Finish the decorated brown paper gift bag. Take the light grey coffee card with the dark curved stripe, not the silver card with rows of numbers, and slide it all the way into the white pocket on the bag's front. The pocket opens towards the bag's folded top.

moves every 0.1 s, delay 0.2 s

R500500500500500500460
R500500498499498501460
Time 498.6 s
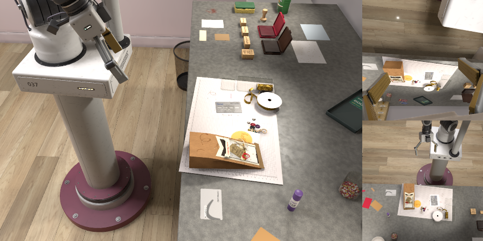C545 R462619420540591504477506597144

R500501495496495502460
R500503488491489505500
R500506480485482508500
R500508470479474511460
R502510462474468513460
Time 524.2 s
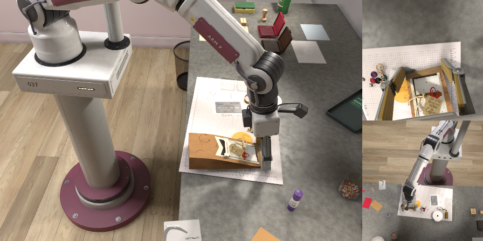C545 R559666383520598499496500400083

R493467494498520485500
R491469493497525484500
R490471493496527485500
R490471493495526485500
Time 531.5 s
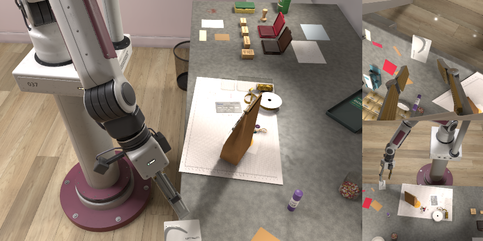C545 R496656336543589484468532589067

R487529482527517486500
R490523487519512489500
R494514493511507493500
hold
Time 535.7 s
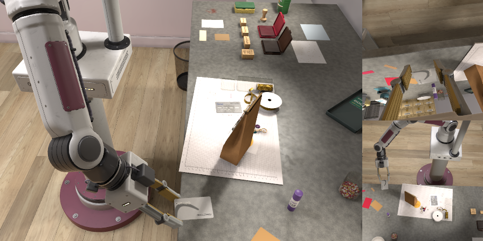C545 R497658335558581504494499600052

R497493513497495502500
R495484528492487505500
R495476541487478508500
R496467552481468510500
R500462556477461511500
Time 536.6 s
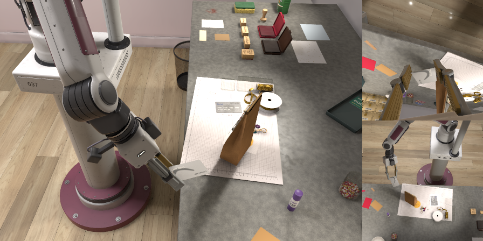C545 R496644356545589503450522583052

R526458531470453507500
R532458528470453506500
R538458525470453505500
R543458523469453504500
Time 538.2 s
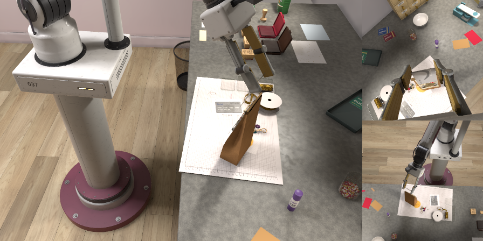C545 R546600382552579468442504418052

hold
hold
R501501498501500501500
R503503496502501501500
R506504494
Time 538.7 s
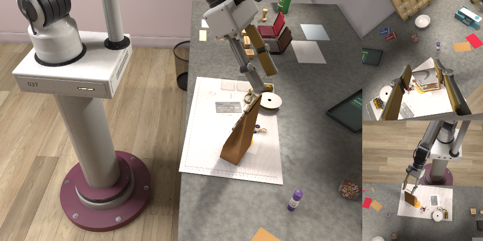C545 R546600382552579468443504418052

R507506494501501501500
R507505495
R505505497
R503505499
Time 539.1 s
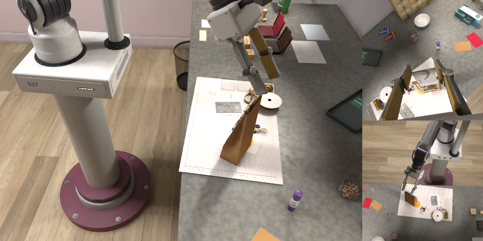C545 R548601380550580468442504419052

R501506500
R499506501
R498507501
R498507502
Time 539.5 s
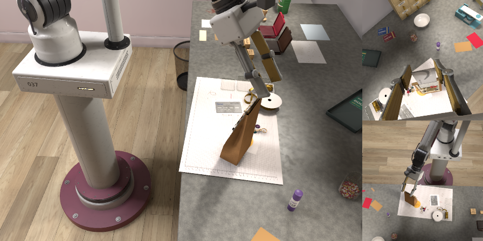C545 R549603380550580468442504419052

R498507502
hold
hold
hold
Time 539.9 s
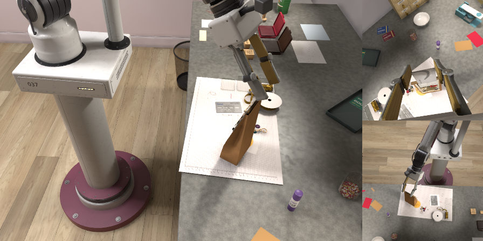C545 R548605381550580468442504419052

hold
R499503500
R498507501
R496512502
R495516504
R495519505
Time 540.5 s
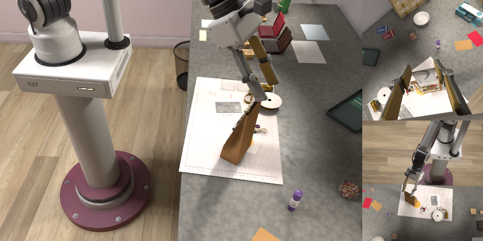C545 R548606381550580468442504419052

R495520505
R495518504
R496514503499500499540
R497509502499500499540
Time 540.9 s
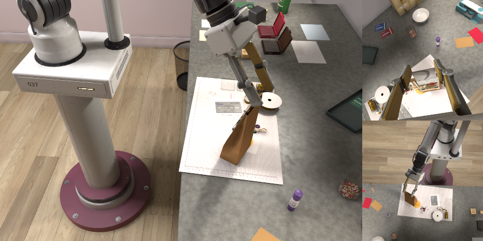C545 R546612382550580468442504419052

R498505501500500499540
R499502501500500500540
R500500500500500500540
R500500500500500500540
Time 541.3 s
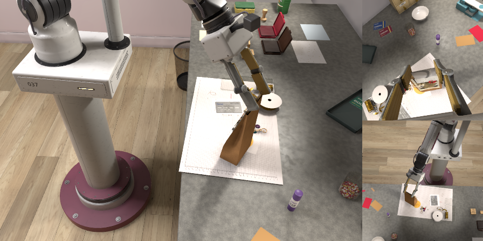C545 R545615383551579468442504419055

R500500500500500500519
R500500500
hold
hold
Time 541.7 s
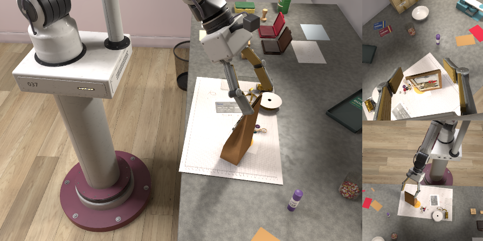C545 R545615383551580468442504419108

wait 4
R500500500499500498500
R500501501498499495500
R499502501495499489500
R498502501492499484500
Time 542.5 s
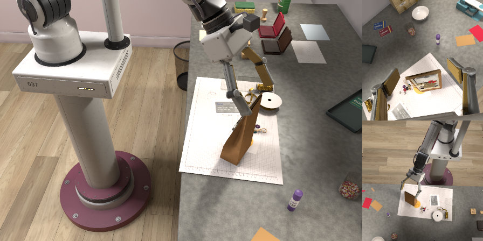C545 R545615383552579467442505419108

R497503502490499479500
R497503503488499477500
R497504504488499476500
R497504505487500476500
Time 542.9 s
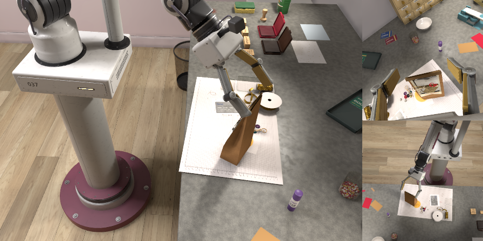C545 R545616383566564461444507418108

R497504503486501476500
R497504503485501477500
R497504503484502478500
R497505503483502478500
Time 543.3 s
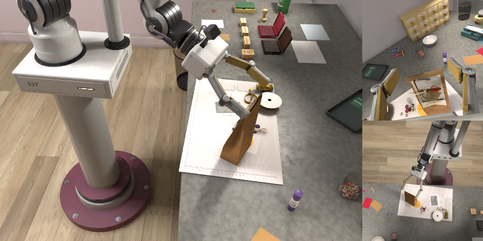C545 R544617385579541453446509416108

R497505504481503478500
R498506503480503478500
R498506504479503478500
R498506503481503479500
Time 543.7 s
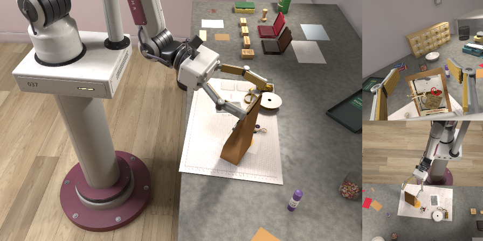C545 R543619386583514446445506416108

R498505503484502483500
R499504502488502488500
R499502501493501493500
hold
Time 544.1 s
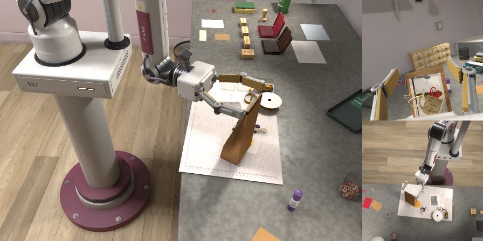C545 R543621387582487444444500417108

hold
hold
R501500500
hold
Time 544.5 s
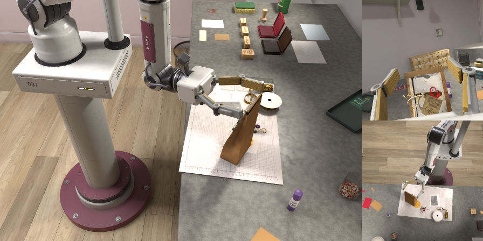C545 R543621387581484444443500417108

hold
R500500500500500500477
hold
R500500501
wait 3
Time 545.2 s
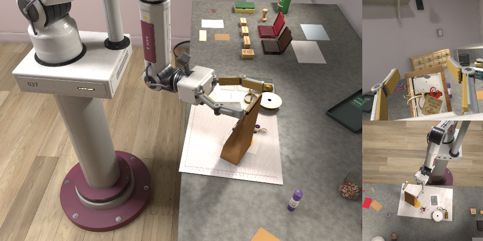C545 R543621387581484444444500417088

hold
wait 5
R501499500501500501500
R501497499502499503500
R501494499505499507500
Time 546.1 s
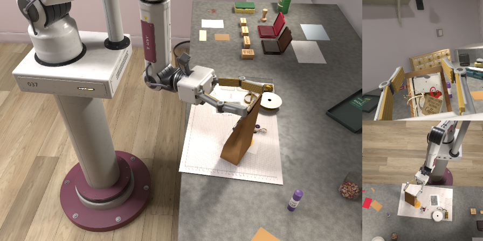C545 R543621387581484444443500417086

R502492498507498512500
R503493498510498516500
R504495497512497519500
R505501496513497520500
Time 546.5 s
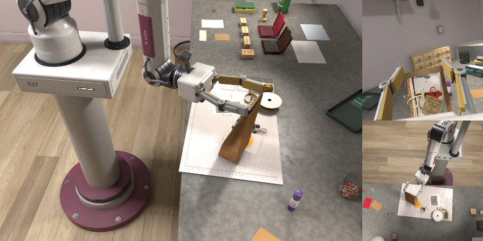C545 R543619387583493445445500417086

R505506496513497521500
R507511496513497521500
R507514496513497522500
R508517495513498522500
